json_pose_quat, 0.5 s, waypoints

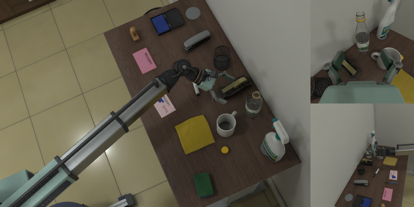R 1056 160 171, 66 -60 -45, -68 -73 -3, 96. Camera 695 -392 1668, 4 39 -92, 91 -39 -13
{"arm": {"position": [1.056, 0.160, 0.171], "rotation": [0.180, 0.790, -0.318, 0.492], "gripper": 0.096}}

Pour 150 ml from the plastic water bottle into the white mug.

{"arm": {"position": [1.062, 0.153, 0.165], "rotation": [0.192, 0.791, -0.305, 0.494]}}
